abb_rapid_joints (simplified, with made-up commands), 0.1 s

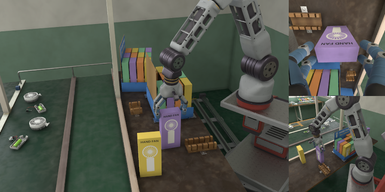R joints 20 22 116 -8 44 20, 728 -180 187, -5 -8 -100, 83 -56 0, 97, tips 18 -56 146, 18 57 147, -18 56 147, -18 -57 147. Torso joints 381. Base. Camera 1546 492 834, -62 -63 -47, -70 72 -4
MoveAbsJ [19.6,21.8,116.1,-7.9,43.7,20.4], v10, fine, tool0;
g_MoveTo 96.9;
Set_thumb [18.0,-56.4,146.4];
Set_index [18.4,56.5,146.7];
Set_middle [-18.4,56.4,146.9];
Set_ring [-18.4,-56.6,146.7];
Set_torso [380.6];
Set_base [0.0,0.0,0.0];

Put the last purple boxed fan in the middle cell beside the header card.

g_MoveTo 83.9;
Set_thumb [18.0,-48.0,146.4];
Set_index [18.4,51.5,146.7];
Set_middle [-18.4,52.4,146.9];
Set_ring [-18.4,-51.6,146.7];
Set_base [-0.1,-0.1,0.0];
